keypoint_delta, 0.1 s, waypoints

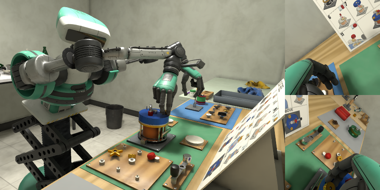R 104 241 725, 0 100 0, -40 0 -92, 19, tips 16 29 125, 25 62 126, 6 63 125, -10 43 56, -22 42 51. L 235 224 932, 0 100 0, -89 0 45, 29, tips 15 -24 124, 24 -69 125, 6 -69 125, -10 -40 66, -22 -40 59. Base. Camera 356, 1 25 97, 100 -5 0

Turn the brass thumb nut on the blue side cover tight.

R501500500500500506498500497t499498500i499502500m500502500r500499500l501499501 L500500500497501503505501499t500501501i500500500m499500501r500500499l500500500 B499500500
